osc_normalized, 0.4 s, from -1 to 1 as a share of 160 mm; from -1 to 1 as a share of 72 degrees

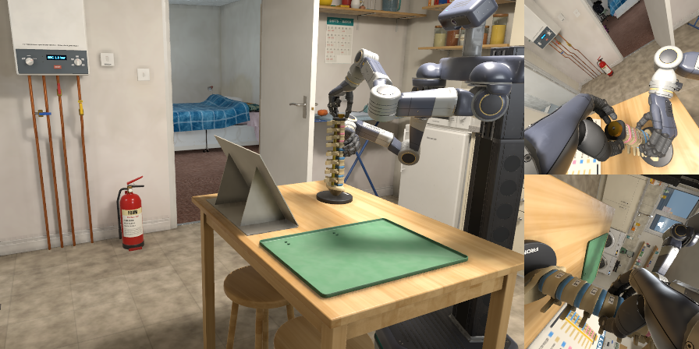R 420 -205 935, 73 58 -37, -62 78 0, 41, tips 15 18 124, 20 73 125, 5 74 126, -12 73 122, -27 72 109. L 427 -199 1091, -1 0 -100, -63 78 1, 37, tips 15 -21 125, 24 -72 125, 6 -73 125, -9 -40 66, -21 -39 59. Base. Camera 822 1497 1275, -5 -97 -25, -100 5 1

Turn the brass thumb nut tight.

[0.000, 0.000, 0.000, 0.000, 0.000, 0.000, 0.45, 0.000, 0.000, 0.000, 0.000, 0.000, 0.000, 0.000, 0.000, 0.000, 0.000, 0.000, 0.000, 0.000, 0.000, 0.000, 0.000, -0.005, -0.005, -0.001, -0.004, 0.626, 0.25, 0.000, 0.000, 0.000, 0.000, 0.000, 0.000, 0.000, 0.000, 0.000, 0.000, 0.000, 0.000, 0.000, 0.000, 0.000, 0.000, 0.000, 0.000]
